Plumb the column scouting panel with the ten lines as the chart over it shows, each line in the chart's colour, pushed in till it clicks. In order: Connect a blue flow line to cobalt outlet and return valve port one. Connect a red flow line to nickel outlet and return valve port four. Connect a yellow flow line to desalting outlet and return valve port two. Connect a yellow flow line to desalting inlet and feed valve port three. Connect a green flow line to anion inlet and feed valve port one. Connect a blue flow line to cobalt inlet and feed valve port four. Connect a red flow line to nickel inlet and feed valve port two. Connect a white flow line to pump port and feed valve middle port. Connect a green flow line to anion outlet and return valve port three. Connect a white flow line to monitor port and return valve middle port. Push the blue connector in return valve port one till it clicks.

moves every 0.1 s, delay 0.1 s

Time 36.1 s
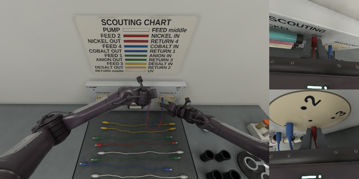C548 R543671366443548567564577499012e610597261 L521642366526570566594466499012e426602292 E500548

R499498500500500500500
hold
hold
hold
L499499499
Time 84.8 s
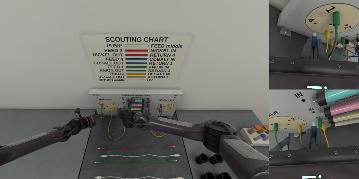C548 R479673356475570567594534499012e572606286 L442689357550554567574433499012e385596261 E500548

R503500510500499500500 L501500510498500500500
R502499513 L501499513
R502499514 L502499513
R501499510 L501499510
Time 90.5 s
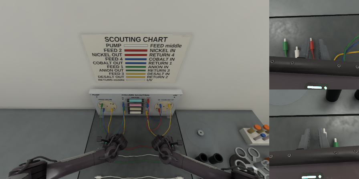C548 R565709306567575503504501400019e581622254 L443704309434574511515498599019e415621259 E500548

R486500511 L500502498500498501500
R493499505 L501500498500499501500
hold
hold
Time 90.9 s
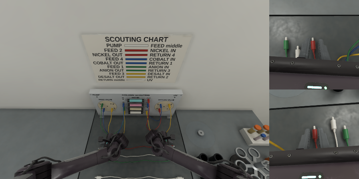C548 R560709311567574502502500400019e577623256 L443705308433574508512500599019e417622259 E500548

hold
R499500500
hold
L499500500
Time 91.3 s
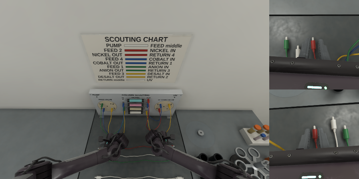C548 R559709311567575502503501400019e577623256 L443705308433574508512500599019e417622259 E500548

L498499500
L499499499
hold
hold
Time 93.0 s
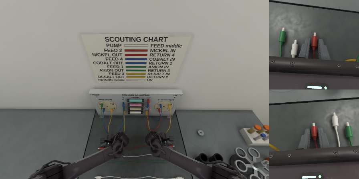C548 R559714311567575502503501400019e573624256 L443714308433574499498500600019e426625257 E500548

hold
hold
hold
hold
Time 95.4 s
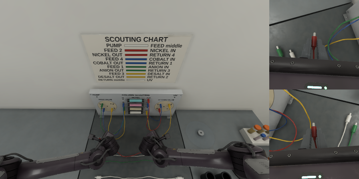C548 R536687317546574549552522418012e589609273 L446688316461580546552478582012e394607259 E500548

R457475516509479504500 L505476519507524493500e471473492
R456474517508479504500 L505477520507523493500e474475488
R455473520506478504500 L505479521507523493500e477476487
R454473522504477503500e498489511 L505482522507523493500e481477490
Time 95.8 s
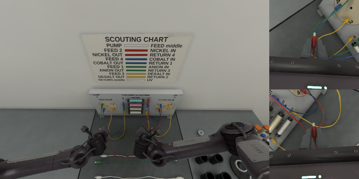C548 R516676326522569568574534442012e585601285 L448678326489577563575464556012e382596256 E500548

R454472523502476502500e501494505 L505484524507522493500e485478494
R453471525501476502500 L506486525506521493500
R453472525500476502500 L506486526506521493500
R455475526500476501500 L506488526506520494500
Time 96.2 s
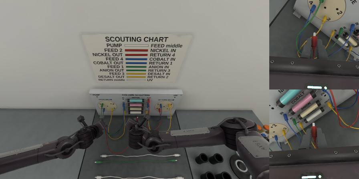C548 R495663337494568573589536473012e584601285 L450672337519570569584452525012e377587254 E500548

R460480526500478501500 L507492526506518494500
R468489527499483500500e485509499 L509498527505515495500
R477498527499489499500 L511504527503511497500
R487505524499493499500 L511507525502507498500
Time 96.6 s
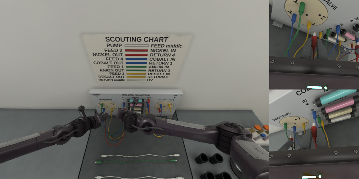C548 R480658349476569568593536496012e579605285 L453672349540563567583445503012e379588258 E500548

R494507520499497499500 L510508521
R499505513500499499500 L507505513501501500500
R501501507 L503501507
R501499502500500500500 L501499502500500500500
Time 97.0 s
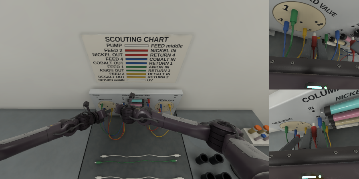C548 R478661356475570567594534499012e575606285 L456674356542561567583444499012e382591261 E500548

hold
hold
hold
hold
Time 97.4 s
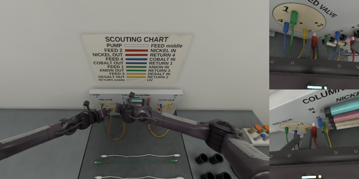C548 R478661356475570567594534499012e574606286 L456674356542562566583444499012e383592262 E500548

hold
R502499499 L502499499
R503499499
L502499499
hold
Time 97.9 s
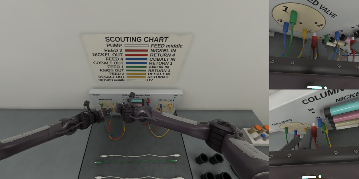C548 R479661356475570567594534499012e575606286 L456674356542562566583444499012e383592262 E500548

hold
hold
R501499504 L501498504499501500500
R501498509 L502498509498502500500
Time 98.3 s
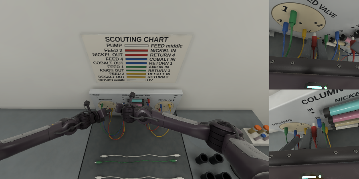C548 R479661357475570567594534499012e574606286 L456674357543562566583444499012e383592263 E500548

R502498513 L502498513e506499513
R502499513 L501499513
R501499510 L500499510
R501498506 L501499506
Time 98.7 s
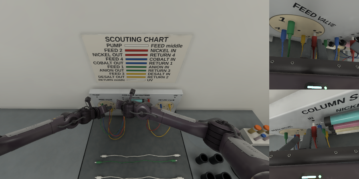C548 R479661363475570567594534499012e572605286 L457674363544563564583444499012e385592266 E500548

R501498505 L500498504
R501498505 L501497504
R502499506 L501497507
R502499508501500500500 L500497510
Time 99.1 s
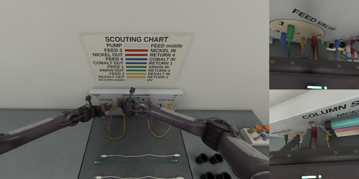C548 R479660365475570566594534499012e571605288 L457674365544563564583444499012e386592268 E500548

R502498510e496495506 L500496511
R502498512 L500496513502499500500
R502498514501501501500 L500496516
R502498514 L499495518503498500500
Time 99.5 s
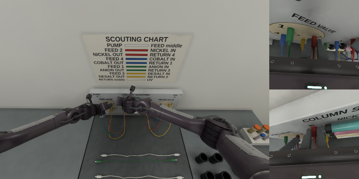C548 R479661369475571566594533500012e570604290 L457674368544564563583444499012e387593272 E500548

R503498514
R503498513 L500495514
R502498509 L500496509
R501499504 L500497504502499499500
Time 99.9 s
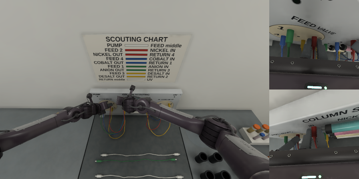C548 R479661369475571566594534500012e570605291 L457674369544564563583444499012e388593272 E500548

R501499501 L501498501
R501499499501500500500 L501498500
L501498500
L501498500
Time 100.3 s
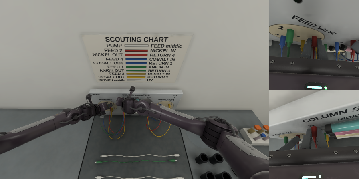C548 R479661367475570566594534500012e571605288 L457674366544563564583444499012e387593269 E500548

hold
hold
R501499500501500500510 L501498500501500500510
R501499499501500500507 L501498500501500500507
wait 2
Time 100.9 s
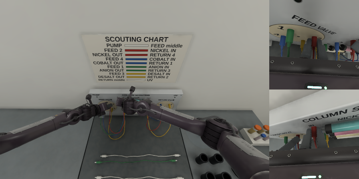C548 R479660366475570567594534500012e571604288 L457674366544563564583444499012e386593268 E500548

R501499499
hold
R502497496 L500498495
R503494491 L498495491
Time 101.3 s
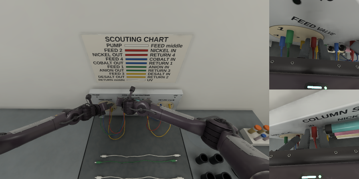C548 R479660366475570567594534500019e572604288 L457674366544563565582443499019e386592268 E500548

R506491484500501500500 L495491484500499501500
R511488476499502500500e514501494 L492489476499498501500
R518492469499505499500e518501491 L491491471498494502500
R526501464499508498500e521502488 L492497469497488503500
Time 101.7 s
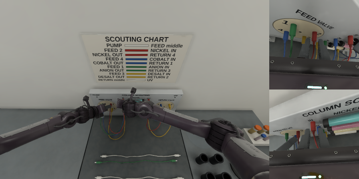C548 R482656358477570567594533497019e578605284 L453670358541564565583445502019e380588261 E500548

R534510462499512497500 L495505467496483505500
R540518463500515497500 L497512468496480506500
R543523462501518497500 L498516468496479507500e507513498
R545523462501519497500 L499517466496478508500e510517501
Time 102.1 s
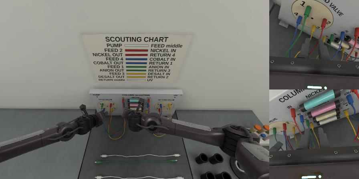C548 R497662342493572569593529479019e588603282 L451673345518570569583452527019e380591258 E500548

R544521462502520498500 L499516465496478509500e514521503
R544522462502520498500 L498517463495479509500e517523505
R545522463501520497500 L498517464495479508500e521521510
R546523464499521497500 L499517464495479508500
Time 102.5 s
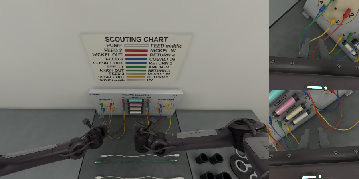C548 R517672326517570569584527453019e590597285 L450681330487575565575465556019e387599260 E500548

R547524468497522498500 L499515465494480508500
R549526472494523498500 L499515467493481508500
R550526476492524499500 L500514468493482507500
R551527478491524499500 L500514468492482507500
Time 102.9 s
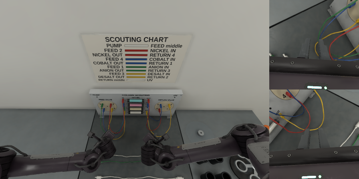C548 R537683313540573555563521426019e596604274 L449689315461578549558479579019e397607265 E500548

R550528479491524498500 L500516468492482506500
R546529478491523497500 L500518471493481506500
R537528478493520497500 L499521476494481506500
R527527480494518496500 L500523480495481506500
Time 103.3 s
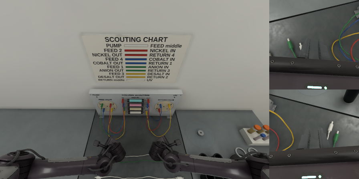C548 R558696304557577526533508406019e598613255 L449696302443578527534493594019e407616262 E500548

R517523485496514495500 L500521485497484506500
R509517490498510496500 L500516491498489504500
R503509494499506498500 L499509495499494502500
L499503498
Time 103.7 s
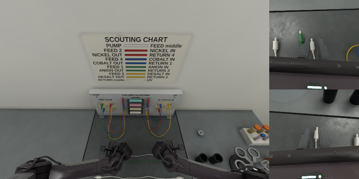C548 R565705298565575510515501401019e592618250 L448705297433574510514499599019e417622259 E500548

R499499499
hold
hold
hold
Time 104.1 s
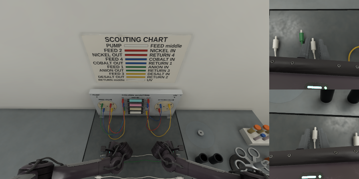C548 R565706297566575510514501401019e592618250 L448705297433574509513499599019e417622259 E500548

hold
R498499500 L498500500
hold
hold
R499500499
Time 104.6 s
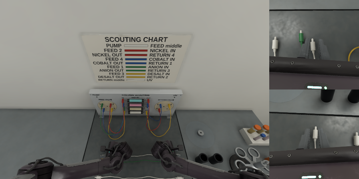C548 R565706298566575510514501401019e592618251 L448705297433574509513499599019e417622259 E500548

hold
L500499499500499500500
R500501499500502499500 L500502499500497500500
R500505499500504499500 L501506499500495500500
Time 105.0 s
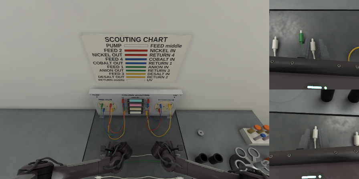C548 R565706298566574509513501401019e591618251 L448706297433574508511500599019e418622259 E500548

R500509499500507500500 L502510498500493499500
R499512498500509500500 L503512498500491499500
R499512498500507500500 L501513498499492500500
R499511498500503500500 L501512499
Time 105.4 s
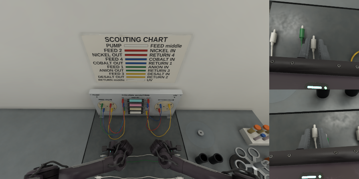C548 R565711297567574501502500400019e585622249 L449711297433574499499500600019e424625256 E500548

R500509498 L500509499500499500500
R500506499 L500505499
R499502499500500500500
R500500499 L500501499
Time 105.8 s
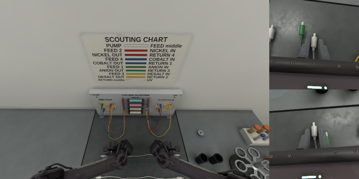C548 R565714297567574501501500400019e583623249 L449714297433574499498500600019e427626255 E500548

hold
hold
R500499499500500500481 L500499499500500500481
hold
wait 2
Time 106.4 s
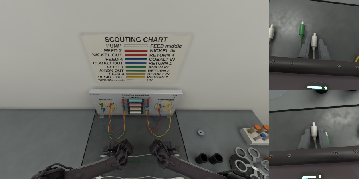C548 R565714297567574501501500400019e583623249 L449714297433574499498501600019e427626255 E500548

hold
hold
hold
hold
R499495499501499500500 L500495499501501499500
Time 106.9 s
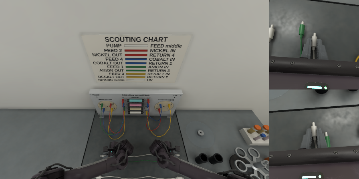C548 R565714297567574501501500400012e583623249 L449714297433574499498501600012e427626255 E500548

R497489500501498501500 L501489500501503499500
R491482504502494503500 L500482504502506498500
R482476508503490505500 L499475508504510497500
R470472514504485507500 L495471514505516495500
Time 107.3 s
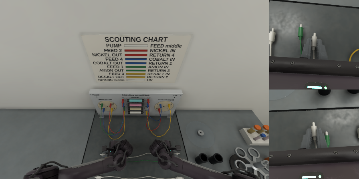C548 R561707299563577509510503401012e588620251 L449706299436576508508497600012e418623258 E500548

R459470519505480509500 L493470519506520494500
R451470523506477510500 L491470522507523493500
R447470525506476511500 L490469524507525493500
R445470525506476512500 L491469525508525493500
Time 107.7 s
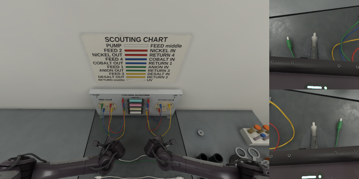C548 R541694309544583534541515410012e592615258 L446693308451580535540485590012e400612261 E500548

R444470524506476513500 L492469525508525492500
R444472524506475512500 L492469524508525492500e460471475
R443473524507476511500e495501506 L492468524508525493500e462468472
R442479523508478510500e489502511 L491468524508524493500
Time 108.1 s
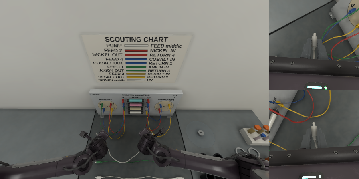C548 R516681320513584552566532432012e591614262 L442679320478578558568469567012e383598253 E500548

R441485524509480510500e482503514 L490469524507522493500
R439492524510481509500e476503518 L490470525506520494500
R439497525510482507500e470502522 L489470525506518495500
R439499525511483507500e466502522 L489469525506518495500
